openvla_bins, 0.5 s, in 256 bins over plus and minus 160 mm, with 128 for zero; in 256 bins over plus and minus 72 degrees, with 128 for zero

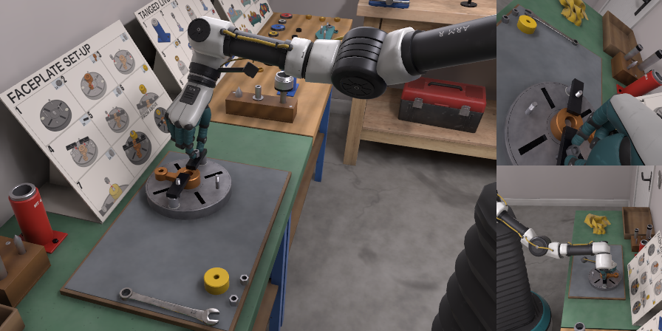R -111 -33 973, 0 81 59, -51 51 -70, 4, tips 15 33 124, 16 60 126, 7 44 74, -10 40 66, -21 39 60. Base. Camera 633, 0 -81 -58

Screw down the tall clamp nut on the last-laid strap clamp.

128 128 129 128 162 153 0 130 138 124 130 116 124 128 128 126 128 128 127 128 128 126 128 128 128
